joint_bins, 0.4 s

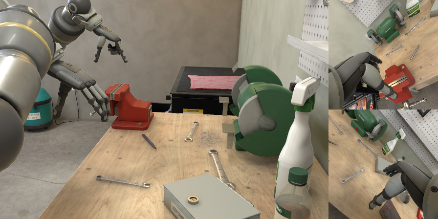R joints 119 41 -60 142 -100 113 -87, 477 -95 201, 0 0 -100, 100 0 0, 81, tips 13 -10 103, 18 89 104, 3 90 105, -11 90 102, -24 88 86. L joints 2 80 67 130 91 -98 32, 461 381 234, 0 0 -100, -100 0 0, 60, tips 13 11 103, 13 -89 104, 5 -37 67, -9 -33 60, -18 -32 55. Torso joints 167. Camera 652 -742 419, -1 95 -30, 100 1 1

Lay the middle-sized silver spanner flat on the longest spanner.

128 128 128 128 128 128 128 255 128 128 128 128 128 128 128 128 128 128 128 128 128 128 128 126 132 124 126 125 134 129 166 128 123 129 128 134 129 128 128 125 128 127 126 128 128 127 128
